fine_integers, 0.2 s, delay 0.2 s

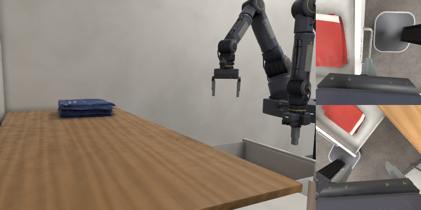R 410 -220 986, 0 0 -100, 66 -76 0, 102. L 306 83 809, 0 0 -100, -100 7 0, 0. Base. Camera 1332 757 1086, -49 -87 -12, -87 49 1
40988,-21950,98582,-29404,-10980,-59,10214,30612,8284,80850,-21423,22962,20,0,0,0,0

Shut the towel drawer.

39345,-25149,99964,-30274,-8353,-34,10947,30996,8182,76128,-21429,22984,-8,0,-5,3,0
